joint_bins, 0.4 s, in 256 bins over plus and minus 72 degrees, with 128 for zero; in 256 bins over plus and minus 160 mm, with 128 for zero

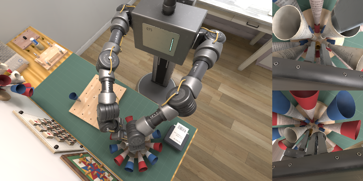R joints 95 -14 -118 30 -58 43 24, 662 60 137, -2 39 -92, -83 -52 -20, 5. L joints 96 1 -126 46 -62 33 53, 676 126 82, 1 -10 -99, -100 -3 0, 14. Torso joints 714. Base. Camera 665 191 925, -32 -25 -91, -49 87 -7

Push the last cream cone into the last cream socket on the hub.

130 133 134 137 126 121 129 4 128 129 129 130 128 127 129 22 128 128 128 128
